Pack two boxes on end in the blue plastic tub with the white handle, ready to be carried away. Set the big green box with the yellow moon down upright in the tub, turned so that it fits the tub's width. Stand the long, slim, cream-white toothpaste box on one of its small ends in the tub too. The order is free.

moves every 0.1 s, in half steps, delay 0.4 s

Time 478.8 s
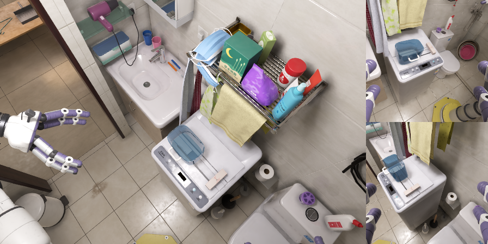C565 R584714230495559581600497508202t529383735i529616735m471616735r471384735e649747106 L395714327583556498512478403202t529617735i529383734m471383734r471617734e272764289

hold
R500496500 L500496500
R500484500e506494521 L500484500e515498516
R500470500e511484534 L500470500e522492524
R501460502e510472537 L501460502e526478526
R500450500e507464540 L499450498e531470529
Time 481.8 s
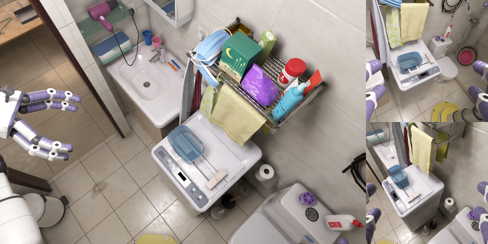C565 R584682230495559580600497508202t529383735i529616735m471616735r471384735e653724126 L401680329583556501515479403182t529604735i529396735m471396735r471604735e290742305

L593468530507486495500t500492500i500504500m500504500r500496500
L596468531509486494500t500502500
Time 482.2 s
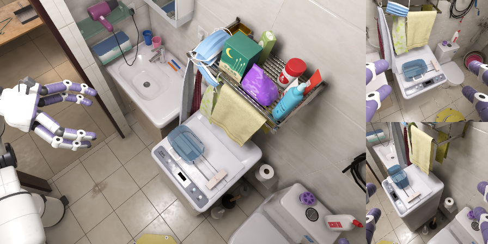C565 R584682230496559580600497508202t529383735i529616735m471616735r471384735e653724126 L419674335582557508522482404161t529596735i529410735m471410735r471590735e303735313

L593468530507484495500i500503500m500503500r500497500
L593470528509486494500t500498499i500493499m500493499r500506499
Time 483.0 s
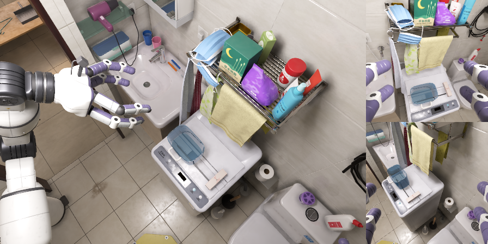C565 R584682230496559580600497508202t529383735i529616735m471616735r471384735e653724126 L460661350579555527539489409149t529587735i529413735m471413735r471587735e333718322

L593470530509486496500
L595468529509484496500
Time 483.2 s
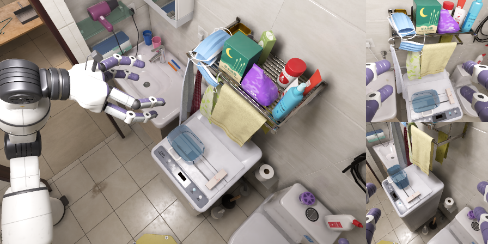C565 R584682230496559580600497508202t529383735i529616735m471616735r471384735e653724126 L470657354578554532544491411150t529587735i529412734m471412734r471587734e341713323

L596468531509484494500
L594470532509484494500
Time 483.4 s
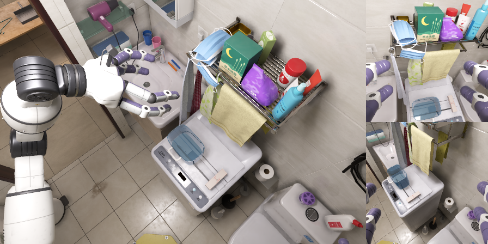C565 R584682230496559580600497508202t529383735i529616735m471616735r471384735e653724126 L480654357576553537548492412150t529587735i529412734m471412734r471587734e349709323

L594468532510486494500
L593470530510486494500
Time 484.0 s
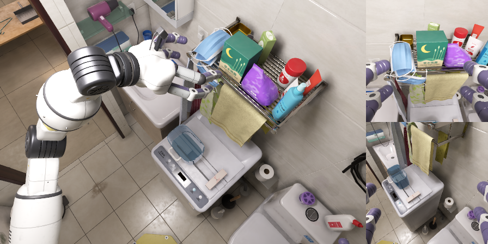C565 R584682230496559580600497508202t529383735i529616735m471616735r471384735e653724126 L511644368571550550559497420150t529588735i529412734m471412734r471587734e375694318

L543486515509492494500
L527490513507494495500
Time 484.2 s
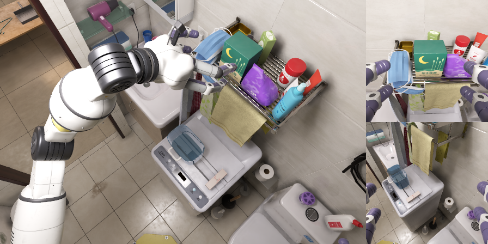C565 R584682230496559580600497507202t529383735i529616735m471616735r471384735e653724126 L521641372568549554563498422150t529588735i529412734m471412734r471587734e384689315

hold
hold
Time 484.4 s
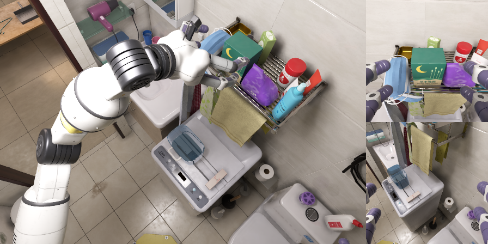C565 R584682230496559580600497508202t529383735i529616735m471616735r471384735e653724126 L529638374566549557566499425150t529588735i529412734m471412734r471587734e393684310

hold
hold
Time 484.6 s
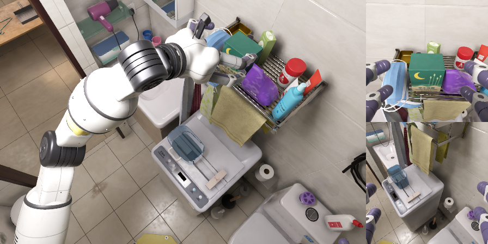C565 R584682230496559581600497508202t529383735i529616735m471616735r471384735e653724126 L533637376565547559568500426150t529588735i529412734m471412734r471587734e398682308

L503500501
hold
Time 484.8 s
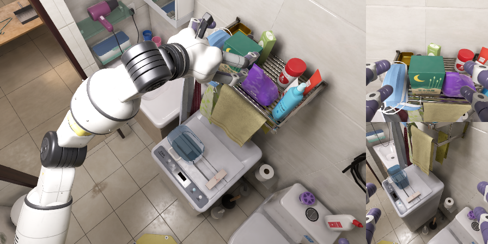C565 R584682230495559581600497508202t529383735i529616735m471616735r471384735e653724126 L534636376565546561568500427150t529588735i529412734m471412734r471587734e399682307

L504502500t500495500i500503500m500503500r500497500
L507504508t500491500i500509501m500509501r500491501
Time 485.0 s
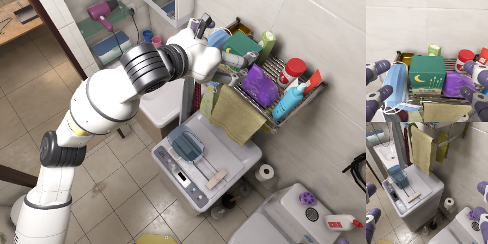C565 R584682230495559581600497508202t529383735i529616735m471616735r471384735e653724126 L533636377565546561569500427150t529588735i529412734m471412734r471587734e399682308

L517510517t500496500i500503500m500503500r500497500
L527514524t500495501i500507501m500507501r500493501
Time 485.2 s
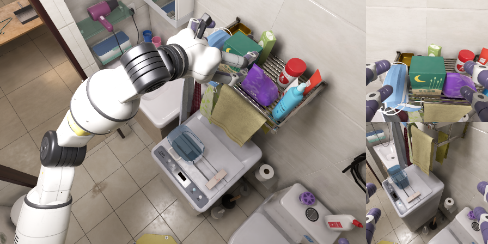C565 R584682230495559581600497508202t529383735i529616735m471616735r471384735e653724126 L534636377565545561568500427150t529588735i529412734m471412734r471587734e399683308

L536518531t500503500i500502500m500502500r500498500
L545522538502500499500t500498500i500509500m500509500r500492500
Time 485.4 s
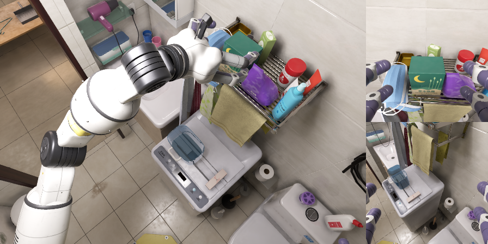C565 R584682229495559581600497508202t529383735i529616735m471616735r471384735e653724126 L534636377565545561568500427145t529585735i529414734m471414734r471586734e399683308

L548522541502500499500i500502499m500502499r500498499
L548522541t500498500i500501500m500501500r500498500
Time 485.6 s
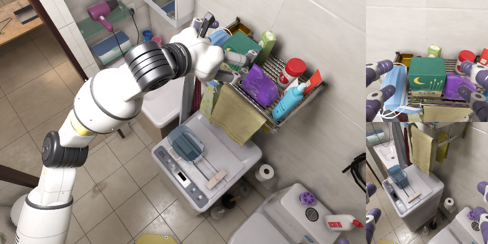C565 R584682230495559581600497508202t529383735i529616735m471616735r471384735e653724126 L536638379565546561568500427138t529581735i529418735m471418735r471582735e400683307

L543518537t500494500i500507500m500507500r500493500
L537516533t500499500i500499500m500499500r500501500
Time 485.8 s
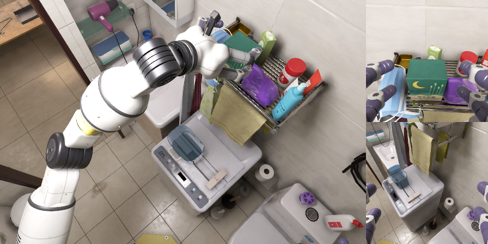C565 R584682230496559581600497508202t529383735i529616735m471616735r471384735e653724126 L540640383565546560568500427135t529581735i529420735m471420735r471579735e404683306

L530510527r500503500
L523506519
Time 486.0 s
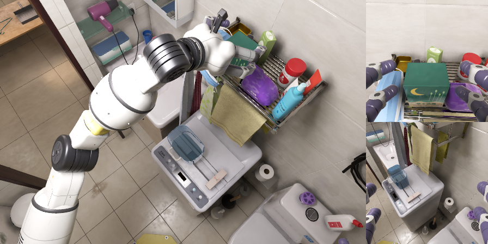C565 R584682230496559581600497508202t529383735i529616735m471616735r471384735e653724126 L546643388565547559567500426130t529579735i529424735m471424735r471576735e409683304

L516504513
L510502509
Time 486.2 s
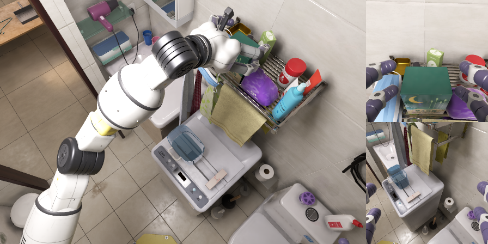C565 R584682230496559580600497508202t529383735i529616735m471616735r471384735e653724126 L550645392565547559567500426124t529576735i529426735m471426735r471573735e415682301

L505500507
hold
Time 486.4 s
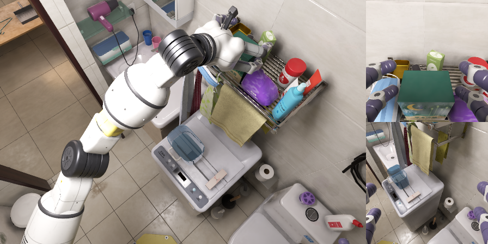C565 R584682230496559580600497508202t529383735i529616735m471616735r471384735e653724126 L553646394565547559567500426129t529578735i529423735m471423735r471577735e419682298

L500500500
hold
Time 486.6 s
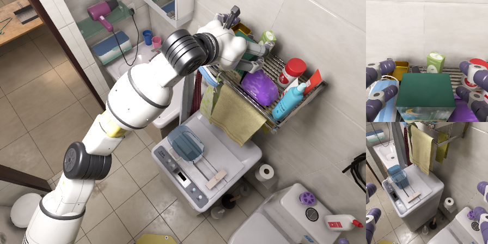C565 R584682230495559581600497508202t529383735i529616735m471616735r471384735e653724126 L555646395565546560568500426130t529578735i529423735m471423735r471577735e421681297

Lt500487500i500512500m500512500r500489500
hold
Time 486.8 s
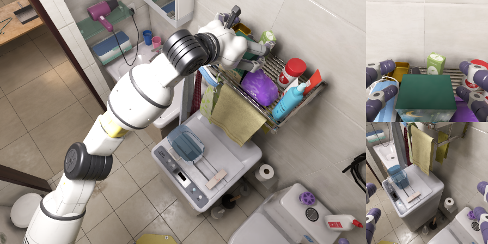C565 R584682230495559581600497508202t529383735i529616735m471616735r471384735e653724126 L555646396565546560568500427130t529578735i529423735m471423735r471578735e422681296

Lt500489500i500512500m500512500r500488500
Lt500503500i500500499m500501500r500500499
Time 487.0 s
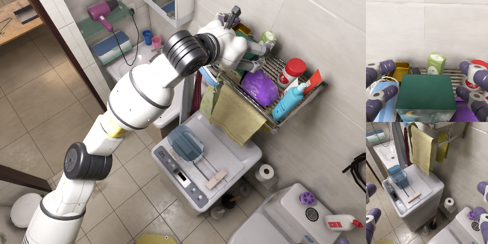C565 R584682230495559581600497508202t529383735i529616735m471616735r471384735e653724126 L555646396565546561568500427130t529578735i529423735m471423735r471578735e422682297

Lt500501500i500503500m500506500r500495500
Lt500496499i500509499m500512499r500489499
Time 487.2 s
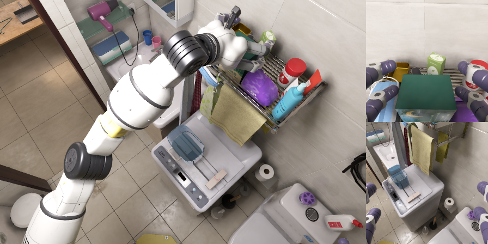C565 R584682230495559581600497508202t529383735i529616735m471616735r471384735e653724126 L555646396565546561568500427116t529571735i529428735m471428735r471572735e422682297

Lt500491499i500513499m500516499r500485499
Li500510499
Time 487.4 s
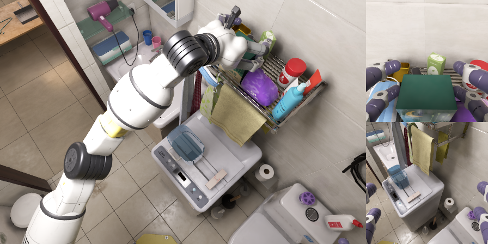C565 R584682230495559581600497508202t529383735i529616735m471616735r471384735e653724126 L555646396565545561568500427105t529565735i529435735m471431735r471569735e422682297

Lt500497500
Lt500502501i500493501m500506500r500494500
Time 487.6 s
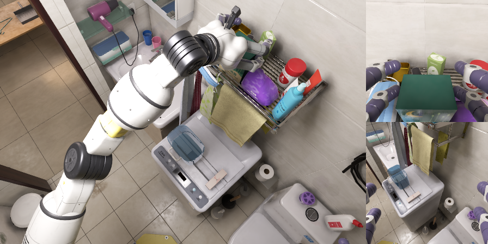C565 R584682230495559581600497508202t529383735i529616735m471616735r471384735e653724126 L555646396565545561568500427107t529567735i529435734m471431735r471568734e422682297

Lm500507500r500493500
Li500493501m500508500r500492500
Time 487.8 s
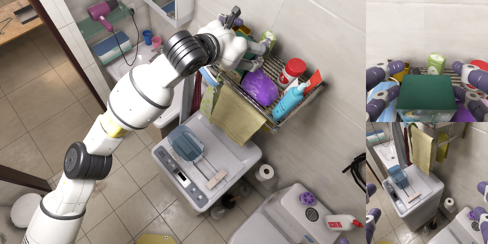C565 R584682230495559581600497508202t529383735i529616735m471616735r471384735e653724126 L555646396565545561568500427091t529561734i529444733m471432735r471567734e422682297

Lm500510500r500491500
Lm500511499r500490500
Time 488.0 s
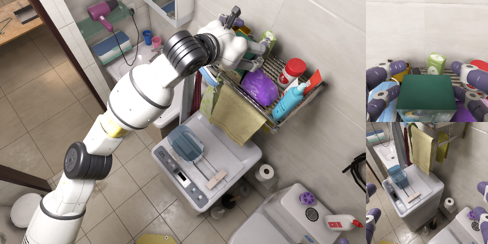C565 R584682230495559581600497508202t529383735i529616735m471616735r471384735e653724126 L555646396565545561568500427088t529560734i529446733m471433735r471567734e422682297

Lm500512499r500489500
L500496500m500513499r500488500
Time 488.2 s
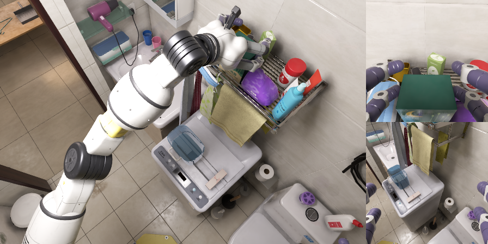C565 R584682230495559581600497508202t529383735i529616735m471616735r471384735e653724126 L555646396565545561568500427097t529562735i529440734m471432735r471568735e422682297

L499492498501500497500m500514499r500487499
L495484493505500496500m500515499r500486499
L487476490506500493500m500516499r500485499e475512525
L477470479504502494500m500517499r500484499e467512526
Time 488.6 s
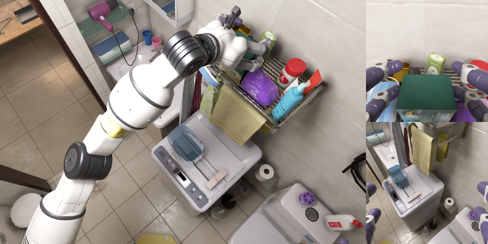C565 R584682230495559581600497508202t529383735i529616735m471616735r471384735e653724126 L555646396565546561568500427098t529562735i529438734m471432735r471567735e422682297

L464468469504502494500m500517498e451510534
L449470453m500518498r500483498e437508538
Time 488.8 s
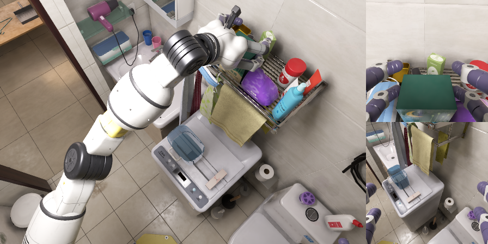C565 R584682230495559581600497508202t529383735i529616735m471616735r471384735e653724126 L555646396566545561568500427098t529562735i529438735m471432735r471567735e421682297

L435478444m500519498r500482498e433510537
L427488434497502503500m500519498r500481498
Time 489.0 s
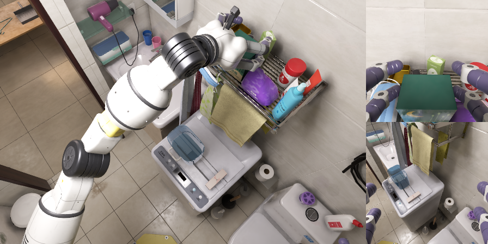C565 R584682230495559581600497508202t529383735i529616735m471616735r471384735e653724126 L554643395566542562568500427098t529562735i529438734m471433735r471567735e419683300

L424496433m500520498r500480498
L421500430493504505500m500521498r500479497
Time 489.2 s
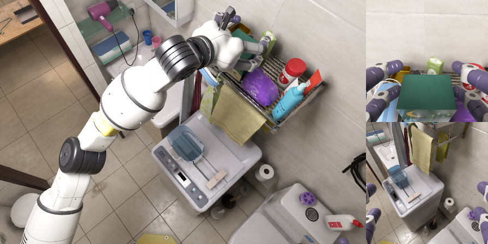C565 R584682230495559581600497508202t529383735i529616735m471616735r471384735e653724126 L551640392567539563568500427098t529562735i529438735m471433735r471567735e413685303

L422506434m500522498r500478497
L425516435494502507500m500523497r500477497
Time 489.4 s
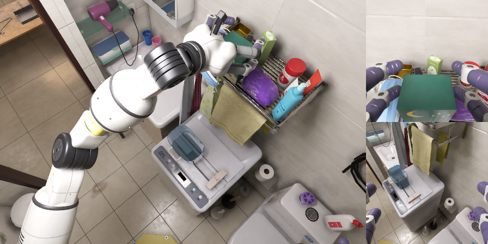C565 R584682230495559581600497508202t529383735i529616735m471616735r471384735e653724126 L544637385567538564569500427098t529562735i529438735m471433735r471567735e405687308

L434532442494502507500r500477497
L443550447m500524497r500476497
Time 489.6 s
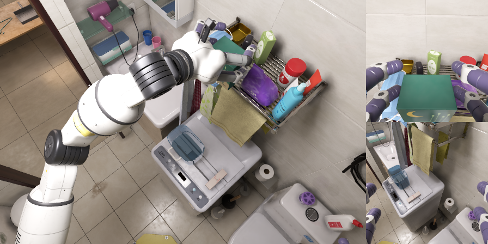C565 R584682230495559581600497508202t529383735i529616735m471616735r471384735e653724126 L536637378567538564569501428098t529562735i529438735m471433735r471567735e396688311

L446566455m500525497
L450576460m500526497r500475497e451546524
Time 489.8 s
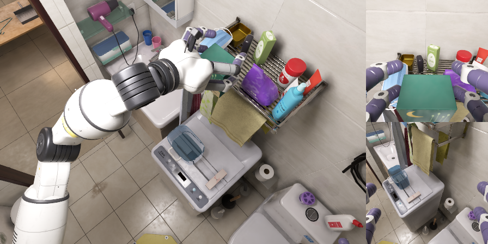C565 R584682230495559581600497508202t529383735i529616735m471616735r471384735e653724125 L527638370567538563568500427098t529562735i529438735m471433735r471567735e388689314

L456586466r500474496e456552524
L466594475m500527496r500473496
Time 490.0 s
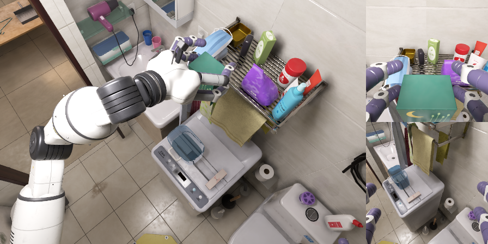C565 R584682230495559581600497508202t529383735i529616735m471616735r471384735e653724126 L520641363567539563569501427098t529562735i529438734m471433735r471566735e381691316

L474598484m500528496
L483600494m500529496r500472496
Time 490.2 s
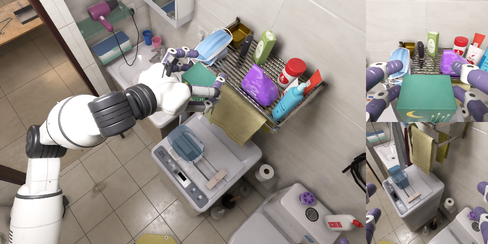C565 R584682230495559581600497508202t529383735i529616735m471616735r471384735e653724125 L514648358567539563568501427098t529562735i529438734m471434735r471566735e374696319

L490602502497504503500m500530496r500471496
L494604507499504503500
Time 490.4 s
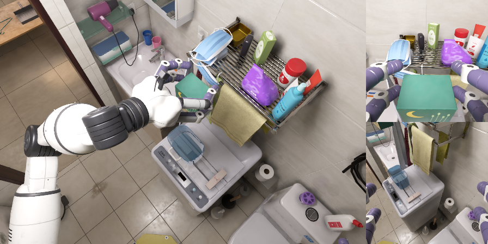C565 R584682230495559581600497508202t529383735i529616735m471616735r471384735e653724126 L509657354567539563568500427098t529562735i529438734m471434735r471566735e368703322

L495608509m500531495r500470495
L495604509499502503500m500532495
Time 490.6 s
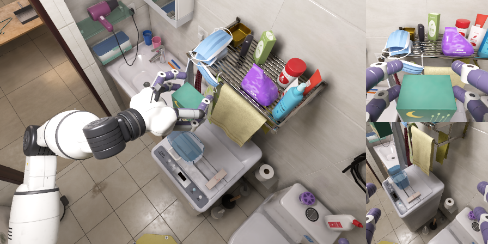C565 R584682230495559581600497508202t529383735i529616735m471616735r471384735e653724125 L506668352567540563568500427098t529562735i529438734m471434735r471566735e362709324

L494604507499502503500r500469495
L494606507498504501500m500533495r500468495
